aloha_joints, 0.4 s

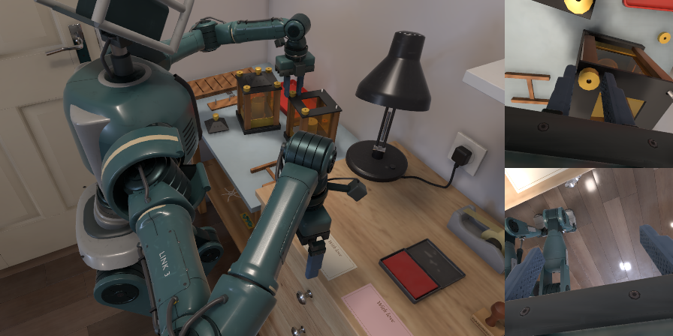R joints 113 91 -87 135 -72 109 -134, 269 -349 1033, 0 -1 -100, 0 -100 1, 110. L joints 80 46 -69 91 83 -104 133, 506 257 964, 0 0 -100, 100 1 0, 30. Torso joints 360. Base. Camera 64 -730 1597, 22 71 -67, 95 -30 0
[1.393, 0.803, -1.197, 1.581, 1.447, -1.813, 2.323, 0.27, 1.967, 1.594, -1.519, 2.353, -1.252, 1.897, -2.333, 1.00, 0.360, 0.000, 0.000, 0.000]

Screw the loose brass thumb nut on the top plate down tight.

[1.406, 0.805, -1.221, 1.579, 1.455, -1.802, 1.785, 0.16, 1.966, 1.595, -1.521, 2.354, -1.254, 1.895, -2.334, 1.00, 0.361, 0.000, 0.000, 0.000]
